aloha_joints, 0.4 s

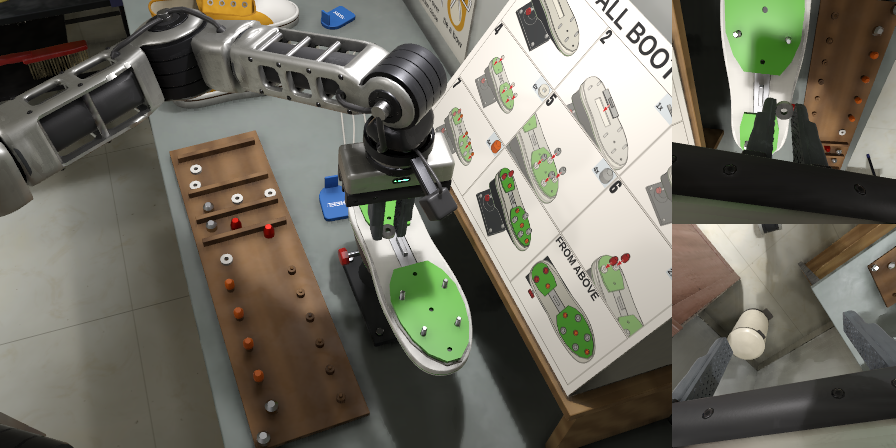R joints 127 34 -89 111 -53 99 -100, 321 -98 355, 0 0 -100, 0 100 0, 110. L joints 91 53 -74 83 -91 107 -43, 492 324 229, -1 0 -100, -96 -28 1, 17. Torso joints 357. Base. Camera 474 -176 873, -5 61 -79, 100 9 0
[1.580, 0.919, -1.294, 1.455, -1.596, 1.863, -0.756, 0.15, 2.216, 0.597, -1.546, 1.930, -0.930, 1.730, -1.747, 1.00, 0.357, 0.000, 0.000, 0.000]

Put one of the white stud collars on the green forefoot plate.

[1.601, 0.599, -1.330, 1.093, -1.671, 1.812, -0.862, 0.00, 2.216, 0.597, -1.546, 1.930, -0.929, 1.730, -1.747, 1.00, 0.357, 0.000, 0.000, 0.000]
